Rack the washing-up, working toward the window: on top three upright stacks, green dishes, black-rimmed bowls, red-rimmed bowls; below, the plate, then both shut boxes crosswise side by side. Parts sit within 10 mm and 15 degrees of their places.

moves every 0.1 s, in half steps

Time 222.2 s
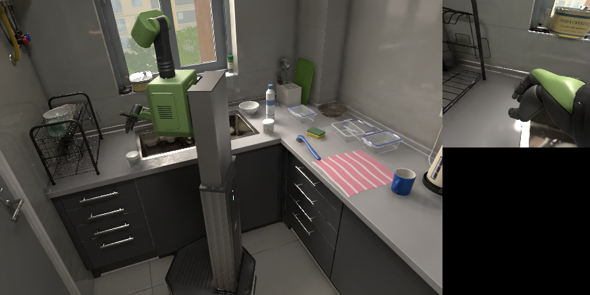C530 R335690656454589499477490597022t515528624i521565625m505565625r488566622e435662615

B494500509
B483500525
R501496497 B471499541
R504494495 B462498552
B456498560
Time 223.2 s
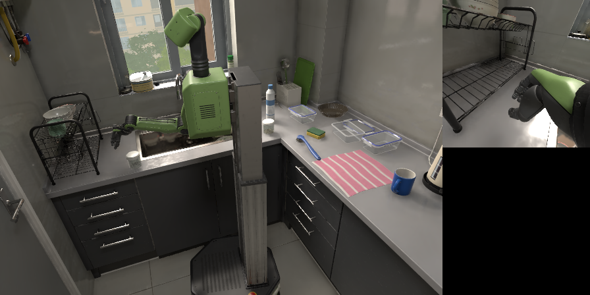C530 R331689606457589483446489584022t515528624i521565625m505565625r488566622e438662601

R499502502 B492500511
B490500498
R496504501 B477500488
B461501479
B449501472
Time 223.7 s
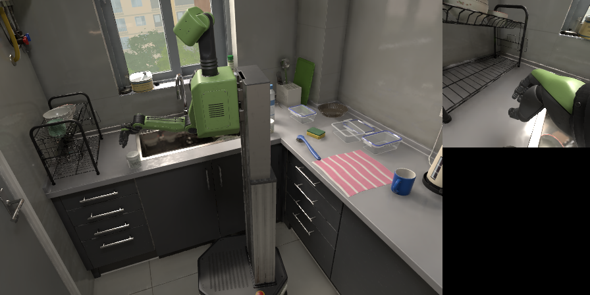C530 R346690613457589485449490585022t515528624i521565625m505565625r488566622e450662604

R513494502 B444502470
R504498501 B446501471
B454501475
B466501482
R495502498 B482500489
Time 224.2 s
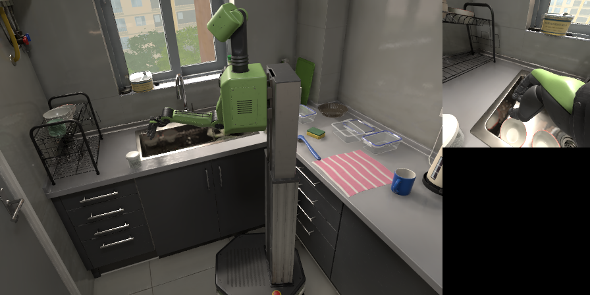C530 R380689628455589489457489590022t515528624i521565625m505565625r488566622e484662610

B500500493
B518500486
B534500474
R494504502 B546499462
B554498454
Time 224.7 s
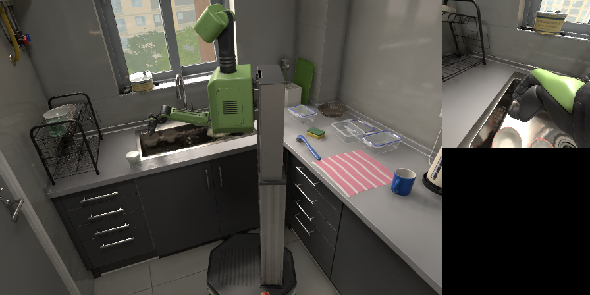C530 R375690642454589493466489593022t515528624i521565625m505565625r488566622e480662613

B554498453
R501502502 B549499458
B538499467
R504496500 B523500479
hold
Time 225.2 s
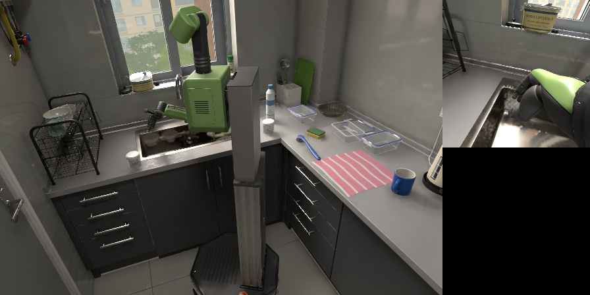C530 R370691661454589499477490597022t515528624i521565625m505565625r488566622e470662620

R505494497
hold
R499498498
hold
hold
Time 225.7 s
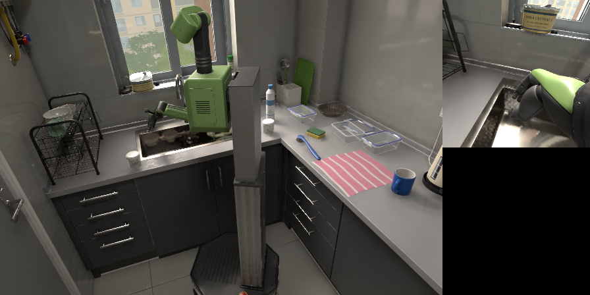C530 R370690661454589499477490597022t515528624i521565625m505565625r488566622e470662620

hold
hold
hold
hold
R502516499496502501500i500501500m499501500
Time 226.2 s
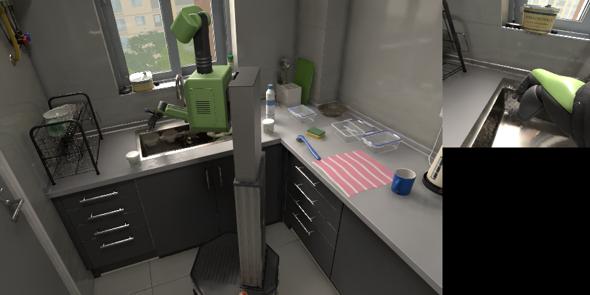C530 R370690661454589499477490597022t515528624i521565625m504565625r488566622e470662620

R505534494491506501500
R509560492486510500500
R510580490481514501500
R511596488478516500500
R512602485478516500500
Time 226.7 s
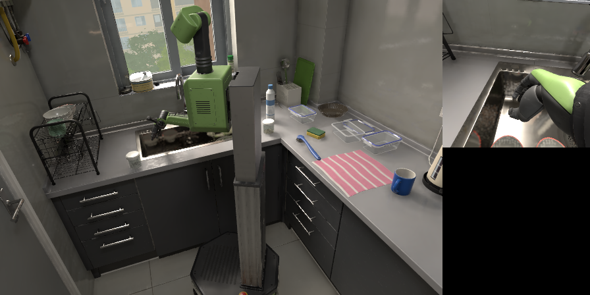C530 R373710658453588490488505599023t515528624i521566625m504566625r488566622e470665615

R513602484479516502500
R513600484481514501500
R512596485486510500500
R508588487488506501500
R507566488493502500500
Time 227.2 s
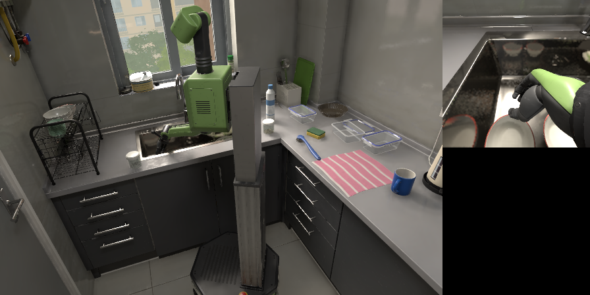C530 R375735653451585481498520598023t515528624i521566625m504566625r488566622e465668609

R504542492
R502520496
R500506500500500500500
hold
hold
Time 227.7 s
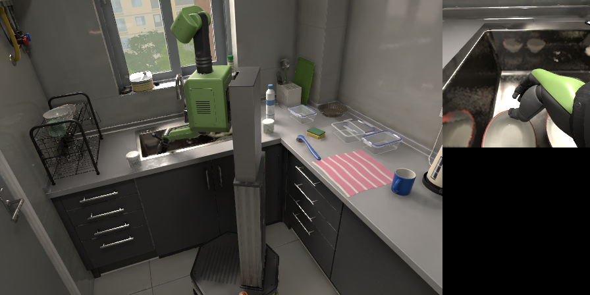C530 R375739652451585480497521598023t515528624i521566625m504566625r488566622e463668607

R502514496500498500500
R503528493500494500500
R502542492500492500500
R502546492500492500500
R502538492
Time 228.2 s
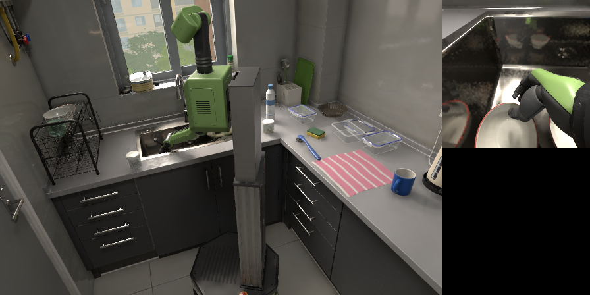C530 R376749650452585478492521597023t515528624i521566625m504566625r488566622e459667606

R501522494500496500500
R501510497
hold
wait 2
Rt500504500i500495500m500496500r500495500
hold
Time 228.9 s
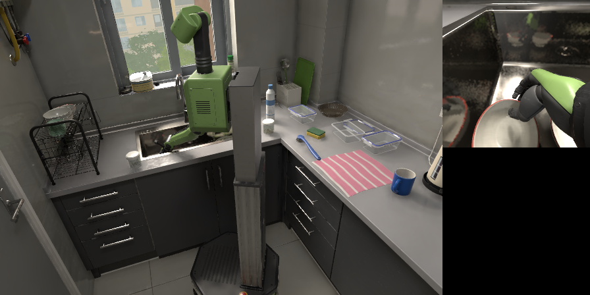C530 R376751650452585477491521597021t515529624i521565625m504565625r488565622e457667606

Ri500495500m500496500r500495500
Rt500503500i500495500m500496500r500495500
Rt500503500i500495500m500496500r500495500
Rt500503500i500495500m500496500r500495500
Rt500503500i500495500m500495500r500495500
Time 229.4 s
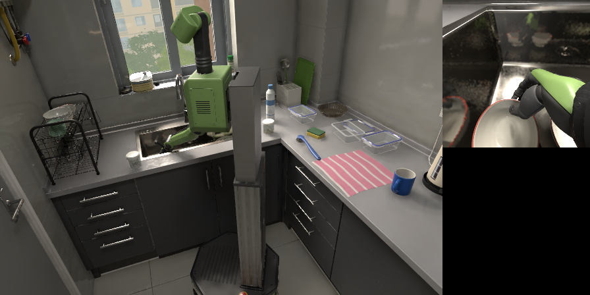C530 R376751650452585477491521597008t516534624i521557626m504558625r488556622e457667606

Rt499503500i500494500m500495500r500495500
Rt499503500i500500499m500495500
Rt500504500i500501499m500495500
Rt501500500i500499499m501500500r500497500
Rt502514495i499488497m501497498r500496500
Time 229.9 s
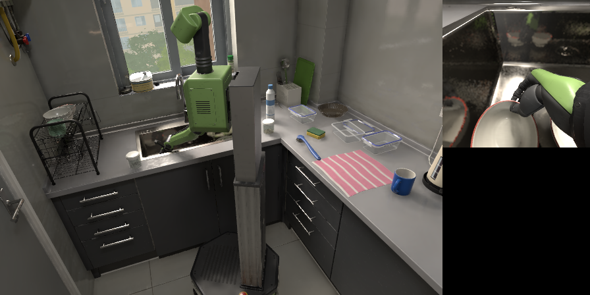C530 R376751650452585477491521597001t515537624i521554625m504552626r488551622e457667606

R500496500t504529486i499480492m501493495
R498490501500502500500t505538477i498475487m501489493
R501482502500504500500t505537478
R501476502t505536479i499475487m500489494r501494497
R502462499500504500500r501492496
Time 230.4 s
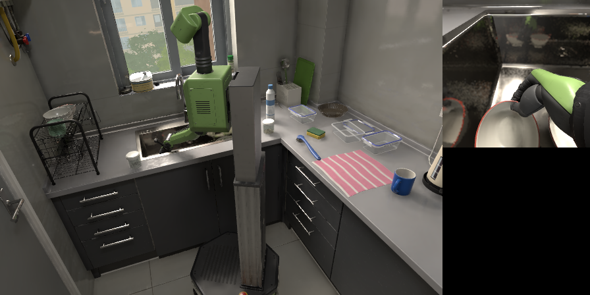C530 R376748650452585478492521598000t515540623i521551625m506552624r487549622e460667606

R503444498500506500500
R508426504500512500500
R516416516498518501500
R519408521498524501500
R516402513497526499500
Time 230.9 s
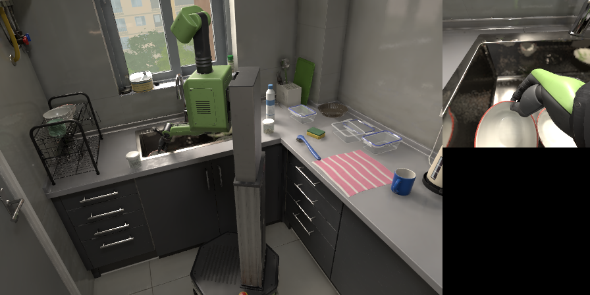C530 R380728654449585485506521598000t516539623i521551625m505551624r487546621e471668610

R507398500497522499500
R500396486498518501500
R499400470497512499500
R500406454m500490495
R506418438497496499500
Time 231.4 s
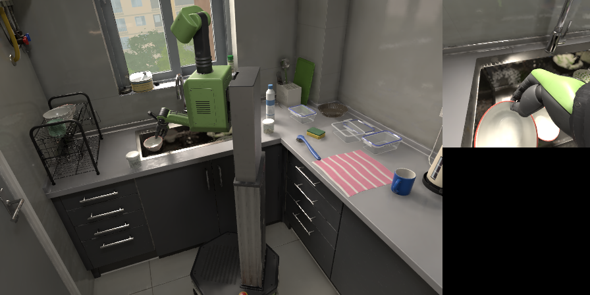C530 R381701650448585491520522595000t516539623i521551625m505551624r487546621e474667614

R515434422497490499500
R524452411496484498500
R531468407496478498500
R537482405496474498500
R543490403496472498500
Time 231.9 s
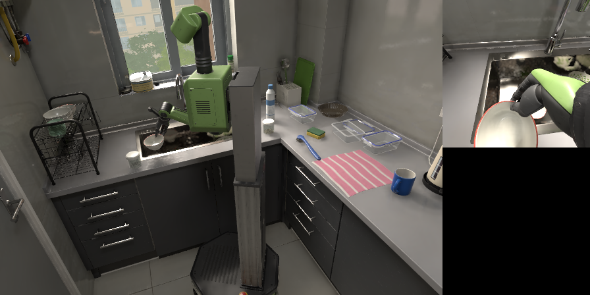C530 R389689628451585482506524597000t516539623i521551625m505551624r487546621e480670607

R549498404494472499500
R554504408494474499500
R557510413494474499500
R562516417494474499500
R567520421493476500500
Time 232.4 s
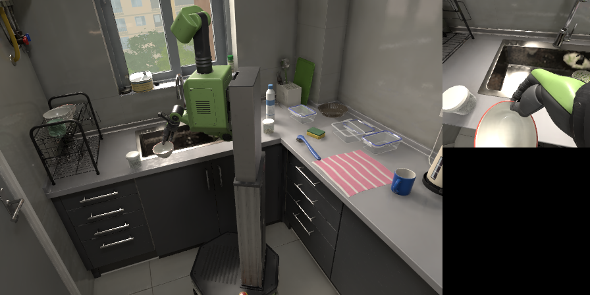C530 R405690604458585468483527595000t516539623i521551625m505551624r487546621e497674594

R569524424493478500500t504537478i497475486m500491495
R571532430493480500500
R573538436494482499500
R576546444494484499500
R577554450494488499500
